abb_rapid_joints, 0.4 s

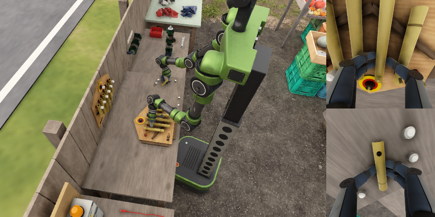R joints 15 29 39 -1 -106 -1, 521 -339 817, 3 0 -100, 97 -23 3, 16, tips 0 -16 144, 12 17 146, -12 17 146. L joints -20 -1 85 -30 -106 -55, 409 151 839, 1 -5 -100, -30 95 -5, 21, tips 0 20 145, 12 -18 146, -12 -18 146. Torso joints 773. Base. Camera -8 969 2225, 23 -57 -79, -90 -43 4
T_ROB_R: MoveAbsJ [15.0,28.9,39.4,-0.7,-106.3,-1.4], vmax, fine, tool0;
T_ROB_R: g_MoveTo 16.3;
T_ROB_R: Set_thumb [0.0,-16.2,144.3];
T_ROB_R: Set_index [11.5,17.0,145.9];
T_ROB_R: Set_middle [-11.5,17.3,145.8];
T_ROB_L: MoveAbsJ [-19.8,-1.1,85.1,-29.7,-106.3,-55.5], vmax, fine, tool0;
T_ROB_L: g_MoveTo 21.1;
T_ROB_L: Set_thumb [0.0,20.0,144.9];
T_ROB_L: Set_index [11.5,-18.2,146.4];
T_ROB_L: Set_middle [-11.5,-18.3,146.1];
Set_torso [773.4];
Set_base [0.0,0.0,0.0];

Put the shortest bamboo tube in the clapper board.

T_ROB_R: MoveAbsJ [14.7,9.7,76.7,0.0,-106.0,-1.0], vmax, fine, tool0;
T_ROB_R: g_MoveTo 1.8;
T_ROB_R: Set_thumb [0.0,-6.1,140.8];
T_ROB_R: Set_index [11.5,8.6,143.3];
T_ROB_R: Set_middle [-11.5,9.2,143.6];
T_ROB_L: MoveAbsJ [-13.5,-6.3,99.5,-25.9,-107.3,-63.7], vmax, fine, tool0;
T_ROB_L: g_MoveTo 28.9;
T_ROB_L: Set_thumb [0.0,23.7,144.9];
T_ROB_L: Set_index [11.5,-21.7,146.3];
T_ROB_L: Set_middle [-11.5,-21.8,146.1];
Set_base [-0.1,0.1,0.0];
